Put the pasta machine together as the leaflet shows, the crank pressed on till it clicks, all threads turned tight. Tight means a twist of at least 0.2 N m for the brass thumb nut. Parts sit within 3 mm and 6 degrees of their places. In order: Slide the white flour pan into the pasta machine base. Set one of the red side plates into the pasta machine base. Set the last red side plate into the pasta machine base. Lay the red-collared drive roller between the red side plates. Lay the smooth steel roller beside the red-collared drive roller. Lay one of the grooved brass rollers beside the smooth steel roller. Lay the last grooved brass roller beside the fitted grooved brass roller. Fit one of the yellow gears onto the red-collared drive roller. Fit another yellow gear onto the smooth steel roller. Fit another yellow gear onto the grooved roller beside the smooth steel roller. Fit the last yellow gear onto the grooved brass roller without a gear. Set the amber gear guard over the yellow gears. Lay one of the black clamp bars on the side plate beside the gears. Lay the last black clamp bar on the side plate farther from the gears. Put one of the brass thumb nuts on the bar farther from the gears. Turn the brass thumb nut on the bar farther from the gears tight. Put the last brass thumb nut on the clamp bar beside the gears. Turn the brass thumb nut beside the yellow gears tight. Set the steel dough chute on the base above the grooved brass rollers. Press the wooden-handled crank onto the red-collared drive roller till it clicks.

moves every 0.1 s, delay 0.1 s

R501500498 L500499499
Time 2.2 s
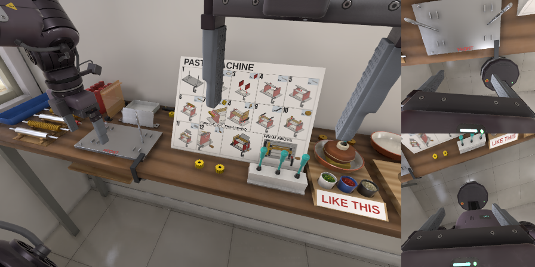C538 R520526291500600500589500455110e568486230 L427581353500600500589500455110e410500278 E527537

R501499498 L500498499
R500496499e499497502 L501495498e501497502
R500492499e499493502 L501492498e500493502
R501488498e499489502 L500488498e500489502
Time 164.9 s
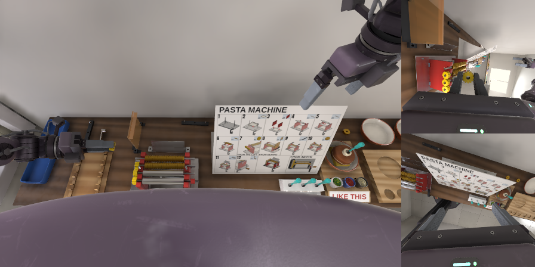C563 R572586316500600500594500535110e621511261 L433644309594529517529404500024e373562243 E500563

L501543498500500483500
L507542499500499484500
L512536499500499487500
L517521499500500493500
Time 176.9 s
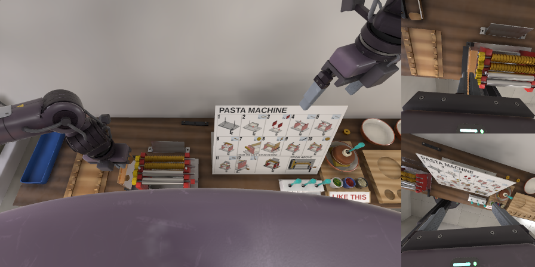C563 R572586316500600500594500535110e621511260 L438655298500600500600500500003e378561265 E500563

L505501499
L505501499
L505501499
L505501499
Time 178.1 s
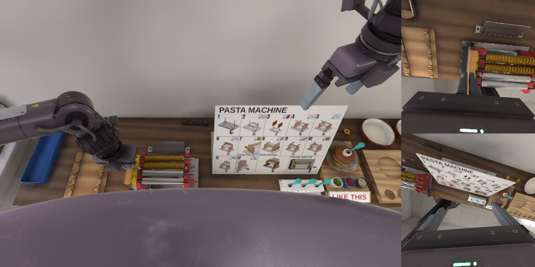C563 R572586316500600500594500535110e621511260 L442657298501600499600499500003e379562268 E500563

L503500497
hold
L501501499
L499502499
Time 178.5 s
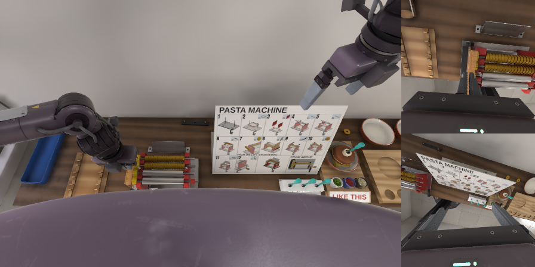C563 R572586316500600500594500535110e621511260 L442657298500600499600500500003e380562269 E500563

L499503499
L499504499
L500505499
hold
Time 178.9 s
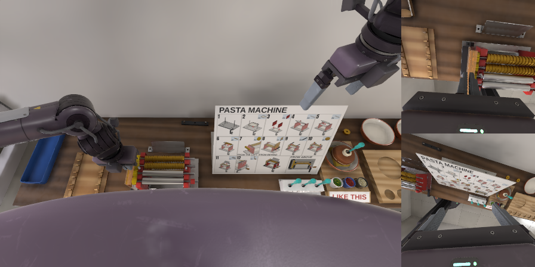C563 R572586316500600500594500535110e621511260 L442659298501600499600499500003e380563269 E500563

L500501499
hold
hold
L500499499
hold
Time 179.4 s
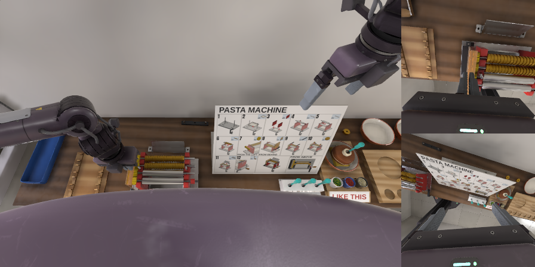C563 R572586316500600500594500535110e621511261 L442660298501600499600499500003e380563269 E500563

hold
hold
L500500499500500500513
hold
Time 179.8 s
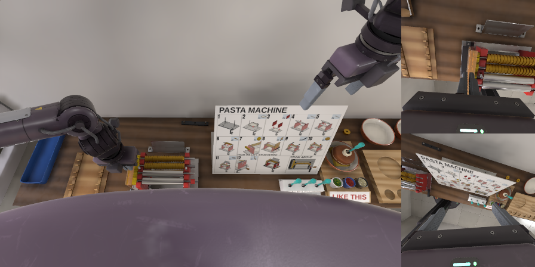C563 R572586316500600500594500535110e621511260 L442660298501600499600499500003e380563269 E500563

hold
hold
hold
hold
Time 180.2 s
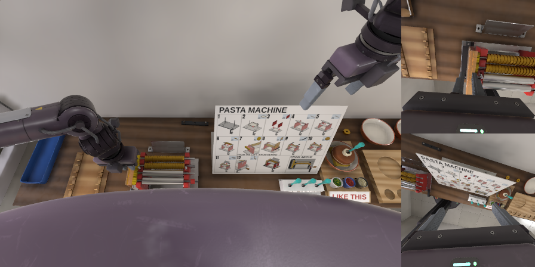C563 R572586316500600500594500535110e621511260 L442660298501600499600499500016e380563269 E500563

L500496499
L500488498
L500480498501501500540
L500474499500504501540
